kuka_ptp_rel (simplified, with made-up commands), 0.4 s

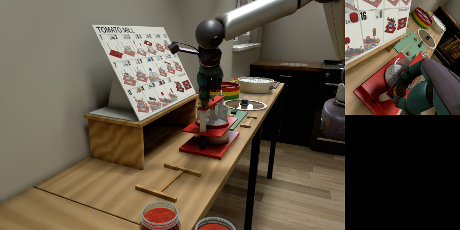R joints -53 42 -15 71 -24 84 120, 505 285 184, 0 0 -100, 29 -96 0, 19, tips 15 28 124, 24 62 126, 6 62 125, -10 43 56, -22 42 51. Torso joints 706. Base. Camera 195 1102 395, 44 -85 -29, -89 -46 0

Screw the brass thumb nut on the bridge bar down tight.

PTP_REL {A1 2.91, A2 6.23, A3 -2.23, A4 -10.67, A5 10.11, A6 12.98, A7 14.83}
GRIP(4.2)
